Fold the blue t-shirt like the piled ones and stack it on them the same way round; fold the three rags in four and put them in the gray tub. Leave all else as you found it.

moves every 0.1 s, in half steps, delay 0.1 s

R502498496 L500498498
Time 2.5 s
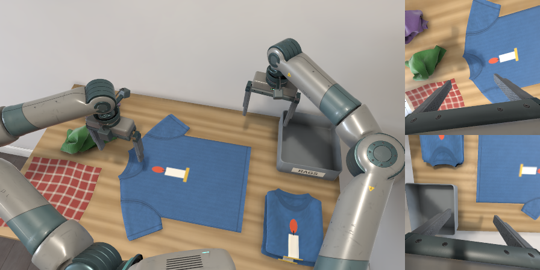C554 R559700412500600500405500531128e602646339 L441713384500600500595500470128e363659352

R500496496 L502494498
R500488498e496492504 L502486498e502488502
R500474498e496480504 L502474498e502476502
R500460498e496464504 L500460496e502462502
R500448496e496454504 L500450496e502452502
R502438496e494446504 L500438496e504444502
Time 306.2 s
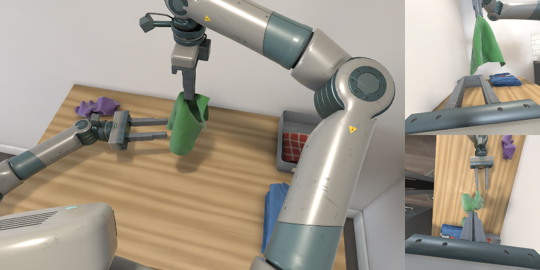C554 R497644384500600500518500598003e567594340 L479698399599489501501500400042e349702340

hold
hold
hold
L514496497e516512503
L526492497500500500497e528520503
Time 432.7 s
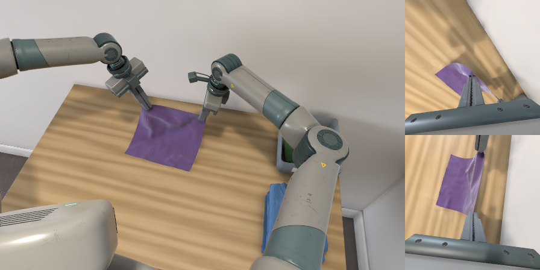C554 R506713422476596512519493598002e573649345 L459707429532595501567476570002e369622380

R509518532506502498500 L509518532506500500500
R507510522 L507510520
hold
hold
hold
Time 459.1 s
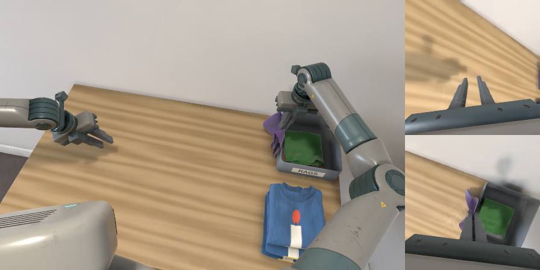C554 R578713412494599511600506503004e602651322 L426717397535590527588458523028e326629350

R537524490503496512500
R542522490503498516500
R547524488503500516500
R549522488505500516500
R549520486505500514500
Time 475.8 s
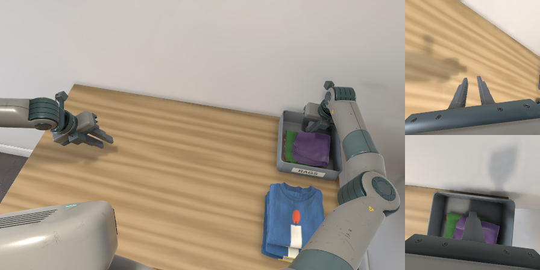C554 R609734424499597525598506480000e599660322 L426717397535590527588458523028e326629350

R497498488
hold
hold
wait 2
R500494502
R502488506496500502500
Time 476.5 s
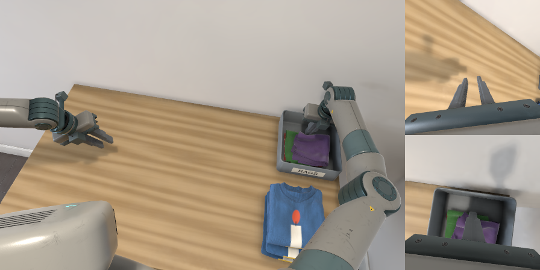C554 R608734422499597523598505481000e600660322 L426717397535590527588458523028e326629350

R502484506
R500480504494500502500
R498478500492502500500
R494472496492502500500
R492468494490502500500
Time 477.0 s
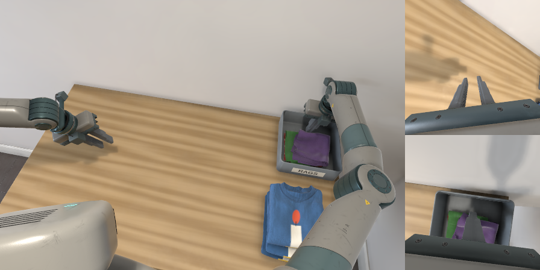C554 R608731423498598519598506481000e597658326 L426717397535590527588458523028e326629350

R490466490490502500500
R490468490490502502500
R489474487490502502500
R487484483490502502500
R485488481488502501500
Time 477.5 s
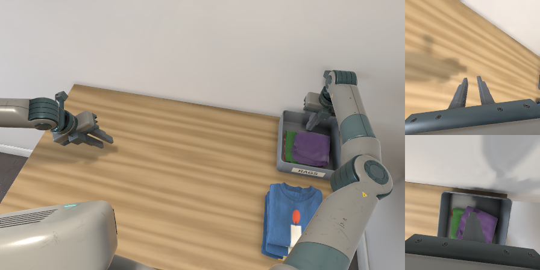C554 R607725422498599512598504479000e594654329 L426717397535590527588458523028e326629350

R485492473488502501500
R483494467488502501500
R482496461488502501500
R480498459488502503500
R485498469
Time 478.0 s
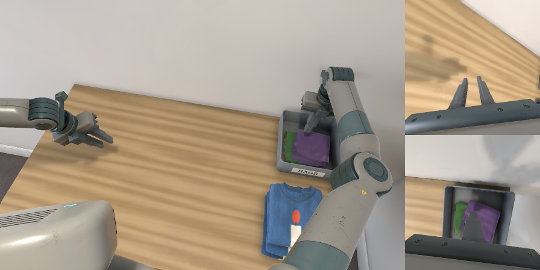C554 R603724417498600504597503477000e594653329 L426717397535590527588458523028e326629350

R491498482
hold
hold
hold
R483504485
R467510474500500498500
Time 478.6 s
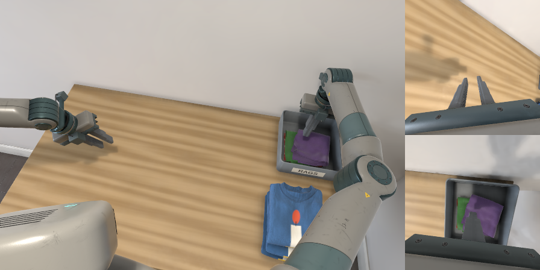C554 R601724414497600500597503477000e596653328 L426717397535590527588458523028e326629350

R455516466
R455516466500500496500
R459518468
R465518474498500498500
R473520479498500498500
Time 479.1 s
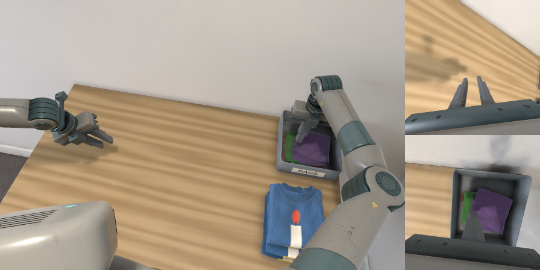C554 R594727408499600501597501477000e601656322 L426717397535590527588458523028e326629350

R481522483
R489522487
R494524492
R496524496
R498526496
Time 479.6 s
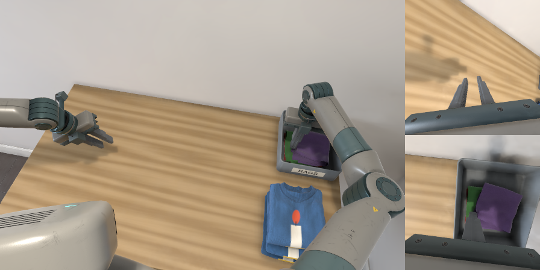C554 R590731405500600500597500477000e601659320 L426717397535590527588458523028e326629350

R498522496
R500516496
R500508496
R498504492
R499500488
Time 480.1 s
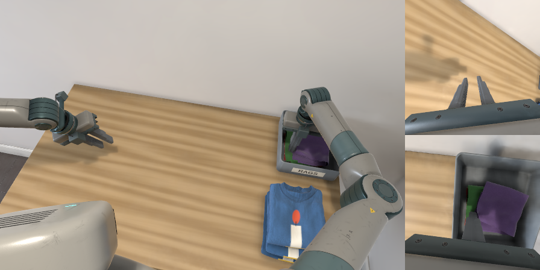C554 R590736405500600500597500477000e601661320 L426717397535590527588458523028e326629350

R499500486
R501498484
R501498482
R501498486
hold
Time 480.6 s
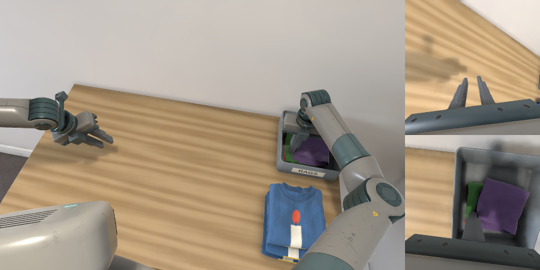C554 R590736402500600500597500477000e603662318 L426717397535590527588458523028e326629350

hold
hold
R500500498
R500502500
hold
hold
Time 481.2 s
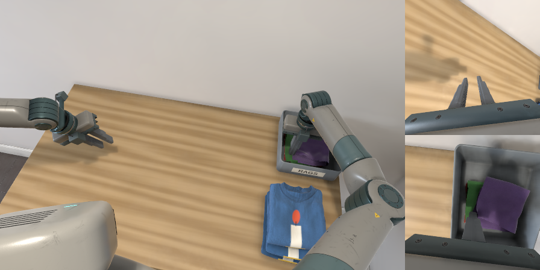C554 R590737402500600500597500477000e603662317 L426717397535590527588458523028e326629350

R500500496
R500500494
R500500490
R499498488
R499498484
R499498482
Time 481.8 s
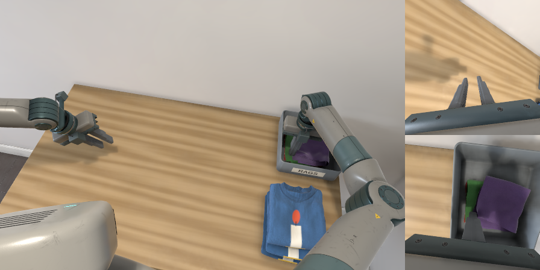C554 R590737401500600500597500477000e604662317 L426717397535590527588458523028e326629350

hold
R500498490
hold
hold
hold
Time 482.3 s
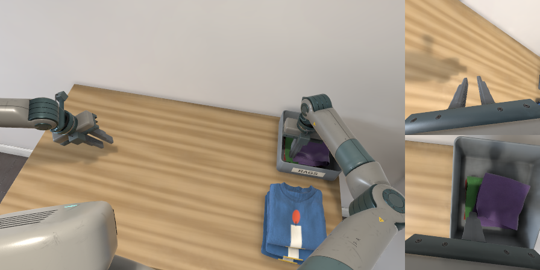C554 R590737399500600500597500477000e605662315 L426717397535590527588458523028e326629350

hold
R498500494500500498500
R498500492500500496500
R496500490
R497498488498500496500
R497498488498500496500
R497498488498500496500
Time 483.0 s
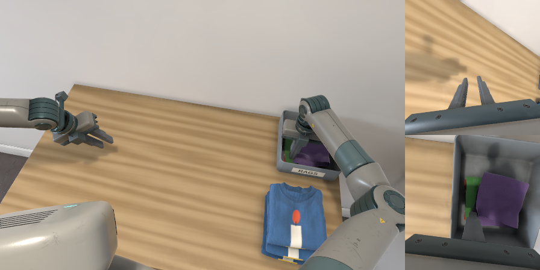C554 R589737397502600499597498477000e606662314 L426717397535590527588458523028e326629350

R497498488500500496500
R497498488500500496500
hold
hold
hold
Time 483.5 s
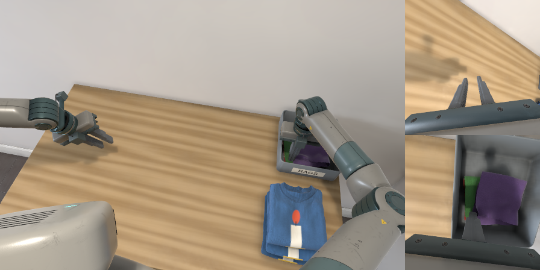C554 R589737395505600499597495477000e606662313 L426717397535590527588458523028e326629350

hold
R502496498502500510500
R502496498503500518500
R504494496505500526500
R502494496507500526500
R502496496505500520500
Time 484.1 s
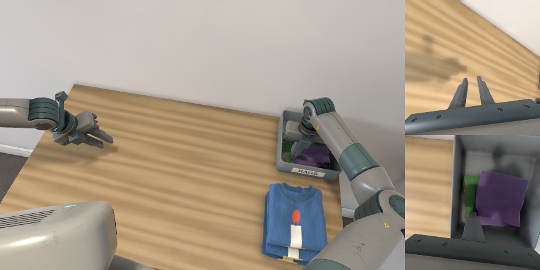C554 R589737395495600501597505477000e607663311 L426717397535590527588458523028e326629350

R500498496
R500498494
R500498492
R500498490
R499498488
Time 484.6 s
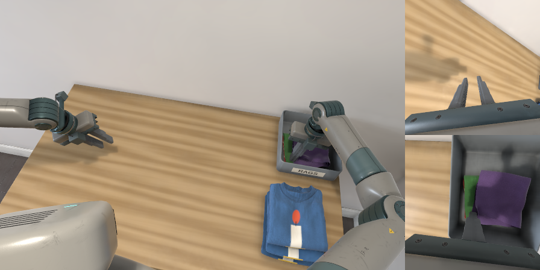C554 R589737395488599502597512477000e609663309 L426717397535590527588458523028e326629350

R499498486
R497498486
hold
R498500492
hold
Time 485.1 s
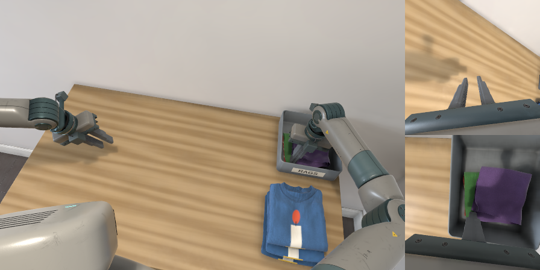C554 R589737392488599502597512477000e610664307 L426717397535590527588458523028e326629350

hold
R500498498
hold
R500492498
R498482496498500496500
R498474494498500494500
R498472496498500492500
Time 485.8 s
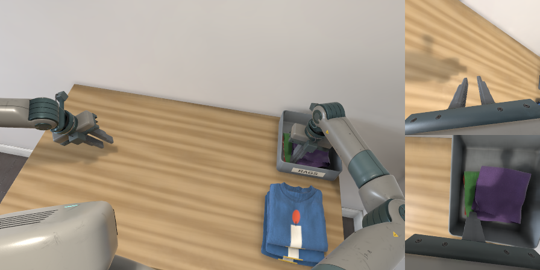C554 R589735392489599502597511477000e611663307 L426717397535590527588458523028e326629350

R500474498498500492512
R500478502
R502482508498500494521
R505484512
R505484516500500496512
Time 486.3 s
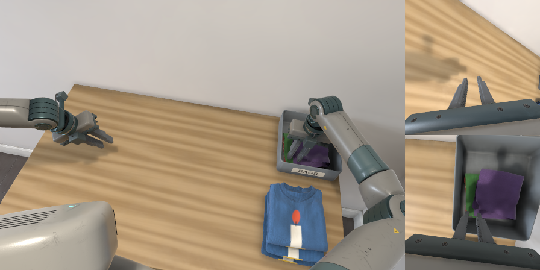C554 R589731393494600501597506477023e611661308 L426717397535590527588458523028e326629350

R507488518500500496500
R505492520500500496500
R507498520498500494500
R507504520498500494500
R507508518498500494500
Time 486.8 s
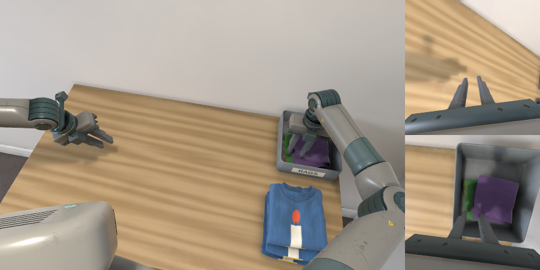C554 R590729397497600500597503477035e608659312 L426717397535590527588458523028e326629350

R505512512500500494500
R504516506
R500520500
R500524498
R500522498
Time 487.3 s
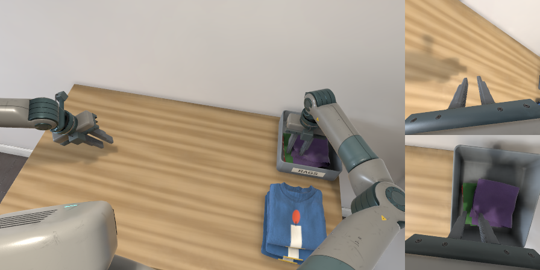C554 R591733399500600500597500477035e605660315 L426717397535590527588458523028e326629350

R500520498
R500512498
R500506498
hold
R500498498500500500494
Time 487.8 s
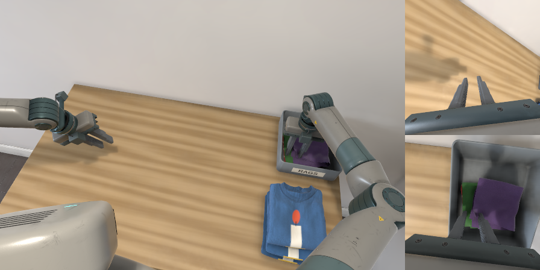C554 R591736399500600500597500477035e605662315 L426717397535590527588458523028e326629350

R500498498
R502498498
hold
R502498498500500500494
R502498496
R504498496500500500494
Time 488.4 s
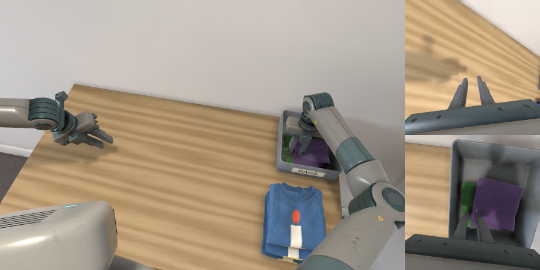C554 R591736400500600500597500477023e605662315 L426717397535590527588458523028e326629350

R506498496
R508498496500500500494
R510498496
R510498496500500500497
R510498496
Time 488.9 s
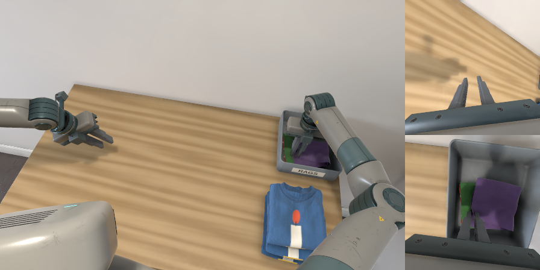C554 R592736399500600499597500477011e605662315 L426717397535590527588458523028e326629350

R508498496
R506498496
hold
hold
R500498498502500500495
